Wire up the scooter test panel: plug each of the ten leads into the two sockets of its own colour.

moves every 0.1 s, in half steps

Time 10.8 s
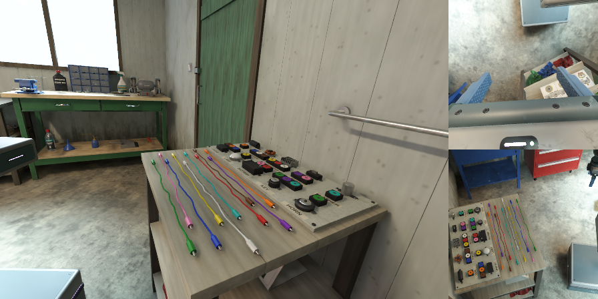C518 R357503324500600499496500600110e285425370

hold
B502500496
B507500487
B514500472
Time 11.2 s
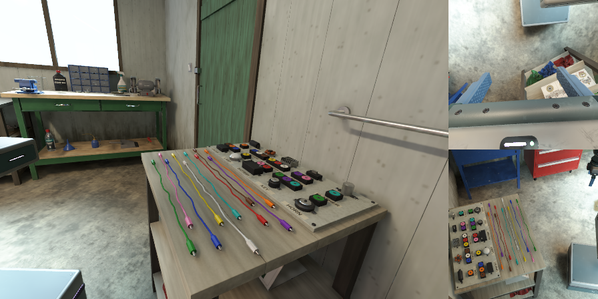C518 R357502323500600499497501600110e286425370

B521499457
R500500498 B527499444
B532498435
B535498429
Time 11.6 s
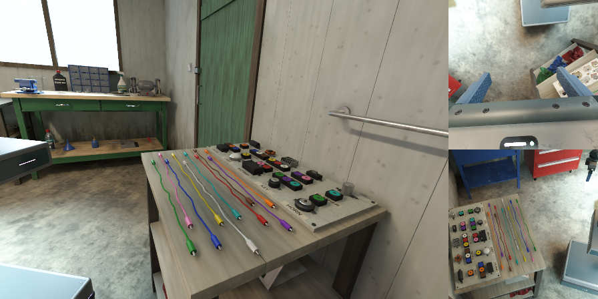C518 R360502310500600499515501599110e296425370

B538497423
B540497421
B540497421
B538497425
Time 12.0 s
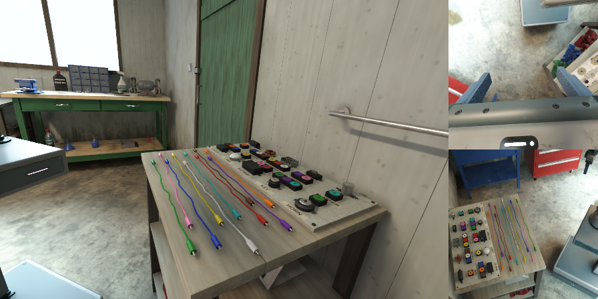C518 R360503293499600500536501593110e311425366

B535497430
B531498438
B526498450
B520499462
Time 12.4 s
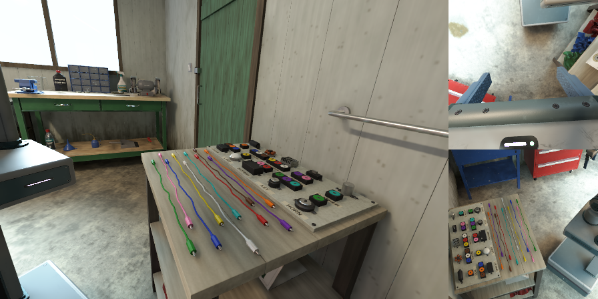C518 R358503282499600500551500586110e322425360

B513499474
R500500500 B506499488
R500500502 B503499501
B505499514
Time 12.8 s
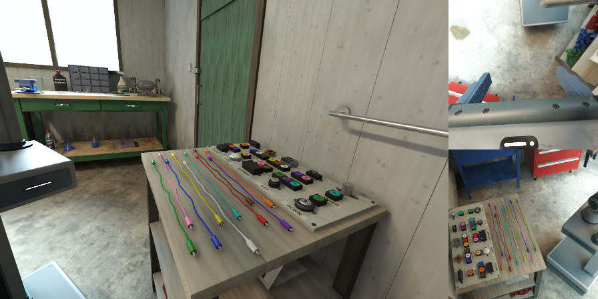C518 R358503279499600500554500584110e325425358

R502500500 B510500526
B516500539
B520500550
R502500500 B524501560
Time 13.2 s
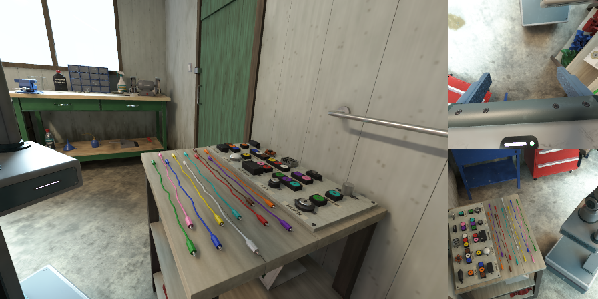C518 R370503279499600500547500588110e330425356

B527501570
B530502578
R502500500 B532502583
B533503588
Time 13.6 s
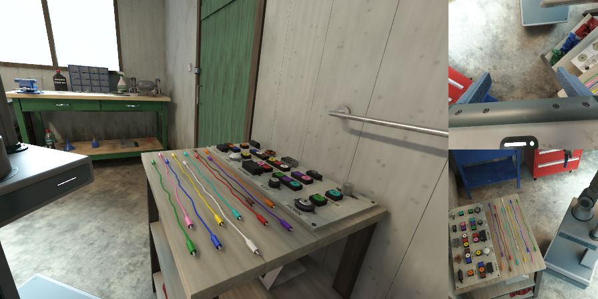C518 R400503285499600500525500597110e342425351

B534503588
B534503588
B533503584
B531503581
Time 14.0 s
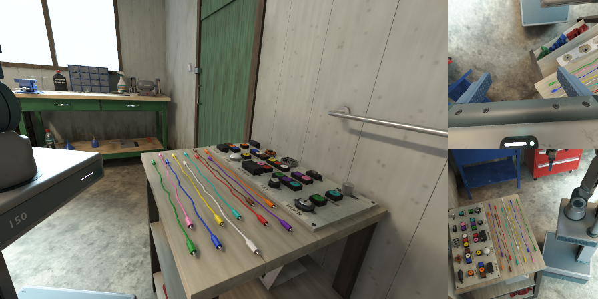C518 R425503297499600500504500600110e357425349

B529503575
B527502567
B524502557
B520502547
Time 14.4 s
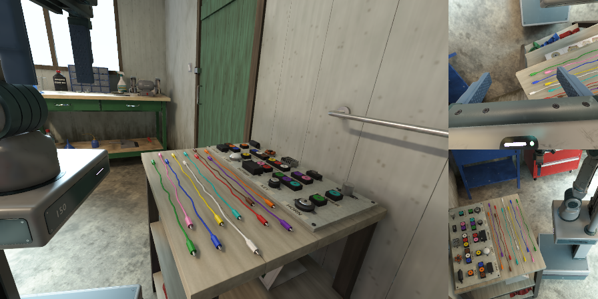C518 R446503313499600499485501599110e368425350

B515501536
B510501523
R498500498 B505501511
hold
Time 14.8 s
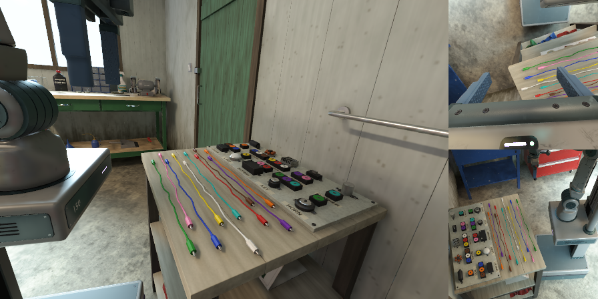C518 R454503320500600499477501597110e373425351

R498500498
hold
hold
B500500500
R500504500
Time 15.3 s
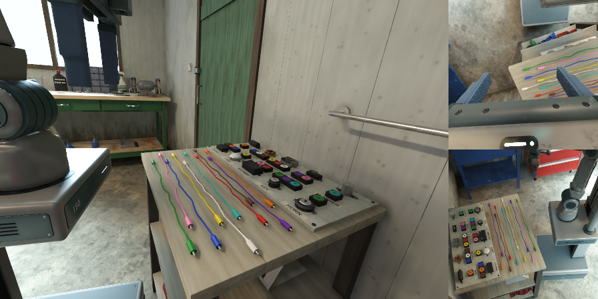C518 R453503320500600499477501597110e373425351

R500516500e500516500
R500532500e500534500
R500548500e500546500
R500556500e502546500
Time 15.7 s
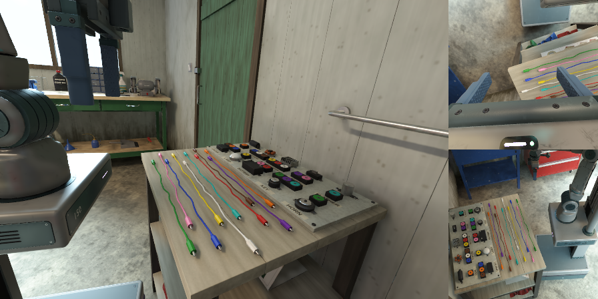C518 R453509320500600499477501597110e373430351

R500552500e502544500
R500546500e500542500
R500540500e500542500
R500540500e500542500
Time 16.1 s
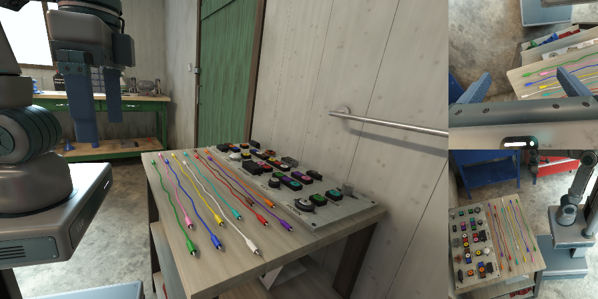C518 R453519320500600499477501597110e374439351

R500540500e500542500
R500540500e500542500
R500532500e496544499
R500518500e496532499
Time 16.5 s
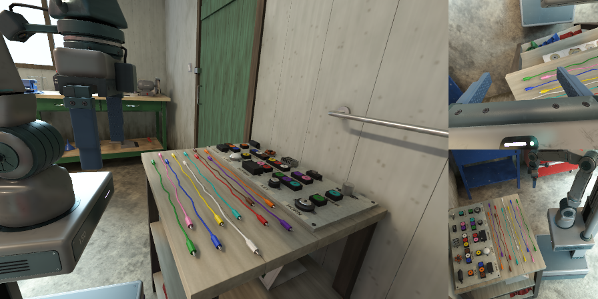C518 R453526320500600499477500597110e373448351

hold
hold
hold
hold
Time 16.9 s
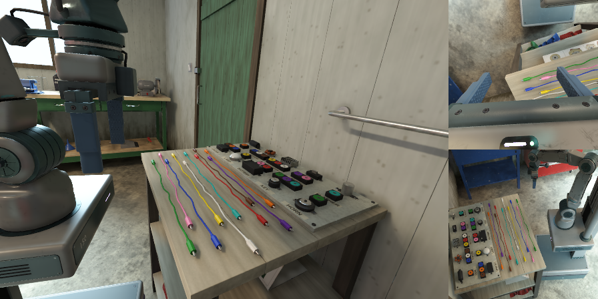C518 R453528320500600499477501597110e373450351

hold
R502500500500498500500
R510502500495492503500
R524502500489484506500
R542504504482474509500
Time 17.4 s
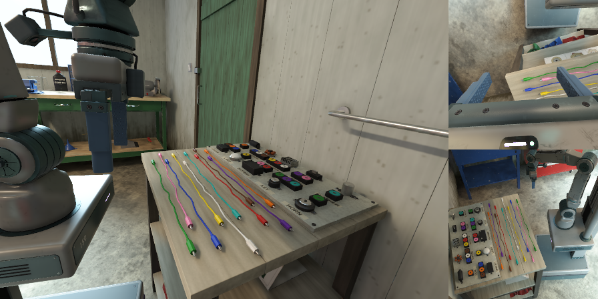C518 R457528320497600494469505595110e376449352

R557506509475462512500
R575508514471452513500
R593510525466444516500
R607512538462436517500
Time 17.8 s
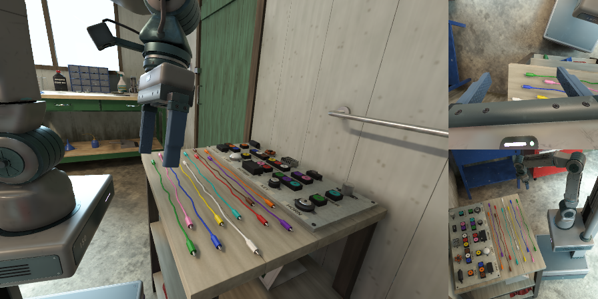C518 R473529323492595471437518575110e391449355

R618516557460430519500
R621522573460426519500
R624526590460424519500
R620532608462424519500e590534574
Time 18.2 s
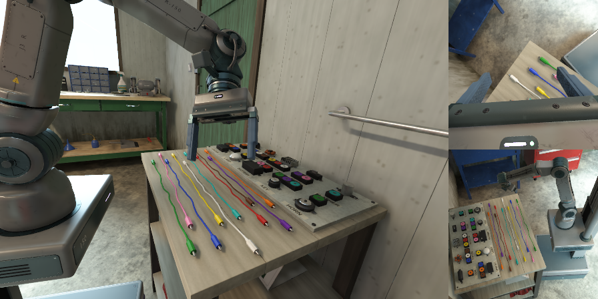C518 R499534339502582443406521526110e413453364

R612536621464426518500
R599540626466430516500
R583542623469438515500
R566542616473446511500
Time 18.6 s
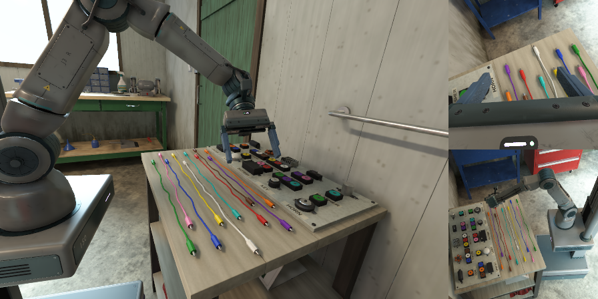C518 R519542365523569431403508476110e428462380

R550536603478454508500
R534528582484466507500
R520520555489478504500
R511512527495488503500
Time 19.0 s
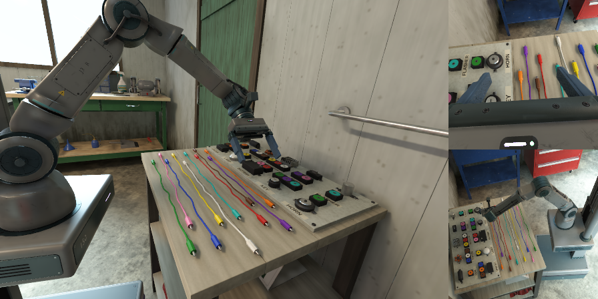C518 R525548380535563430411500455110e434468389

hold
hold
hold
hold
R503516496500500498467
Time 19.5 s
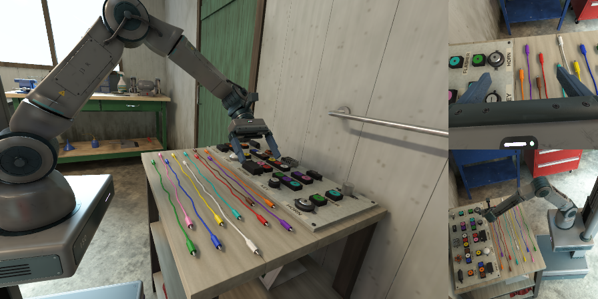C518 R526548380535563431411500454110e434468390

R507532493500500498460
R512546490498500500460
R514548488498500500460
R514552488500500500460
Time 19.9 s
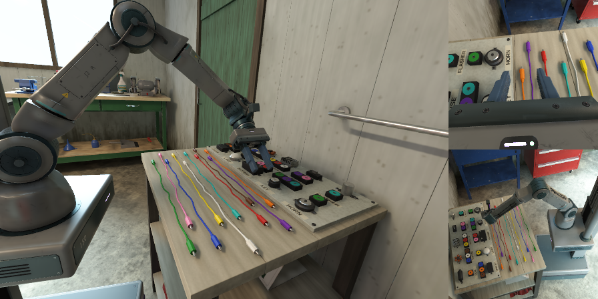C518 R528556379536562430411500454031e438472392

R512552488
R510546488500498500500
R510536490
R505518495
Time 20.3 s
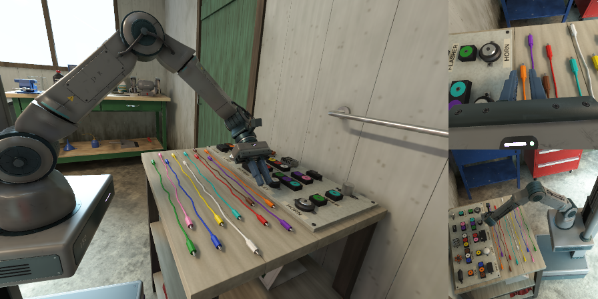C518 R530565377536562431411500454018e442476393

R502506498
hold
hold
R506514491
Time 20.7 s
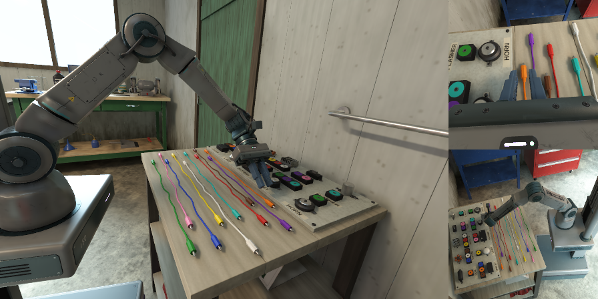C518 R530566376536562431411500454018e442476393

R510526481500502500500
R515538476
R514540478
R509538485
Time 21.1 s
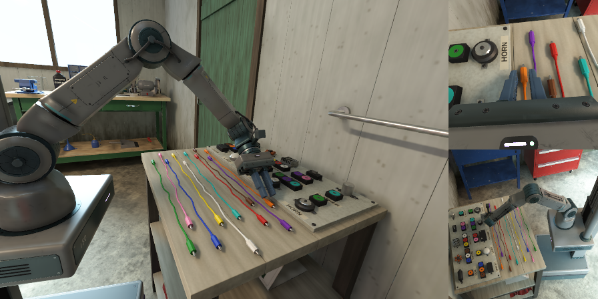C518 R533573372536562430411500454018e446480394

R504530491
R501516496
hold
hold
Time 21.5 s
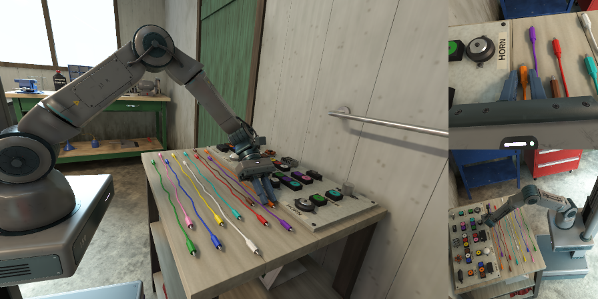C518 R533576371536562430411500454018e448482394

R500506498500500500481
hold
hold
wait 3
R502488502
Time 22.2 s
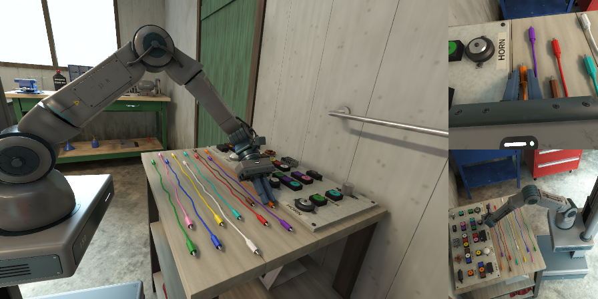C518 R533576371536562430411500454012e448482395

R499470506502502500500
R493444515511506498500
R487430526519510497500
R486428540525516497500
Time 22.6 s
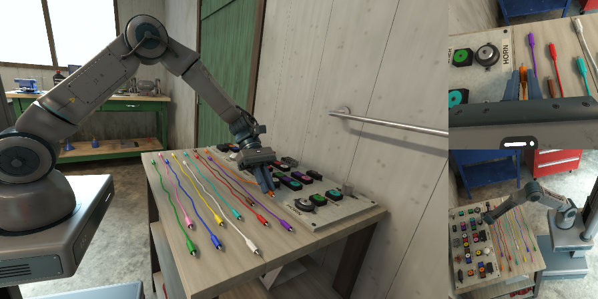C518 R532567374534566433409504458012e444476391

R488436553529518495500
R490454567531520496500
R490468573534520494500
R491484580534520494500
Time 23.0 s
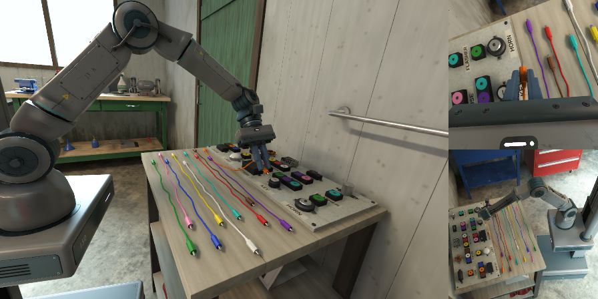C518 R530557387528578445405515473012e440472388

R493492582534520494500
R494498584533520496500
R494500584533522496500
R494500584531522496500
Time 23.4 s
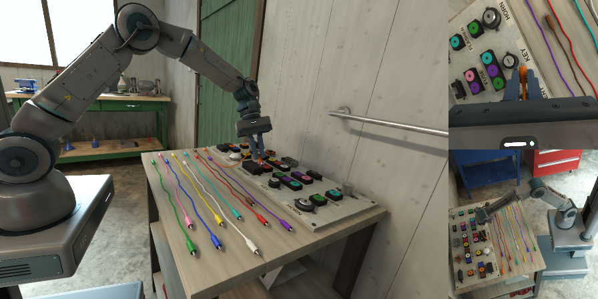C518 R529556404525589461403524492012e440473389

R494498584532520494500
R494500584534520494500
R492500584534520494500
R494500584534520494500
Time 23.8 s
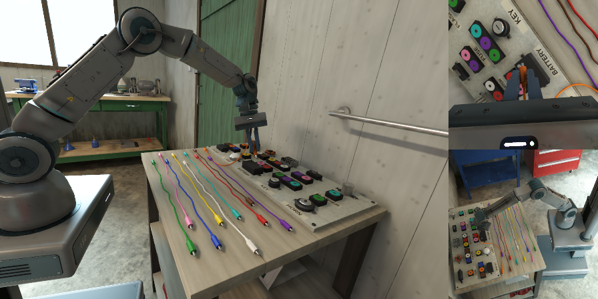C518 R528556419524594476404527510012e441474391

R494498584534520494500
R494498584534520494500
R494498584534520494500
R492500584534520494500
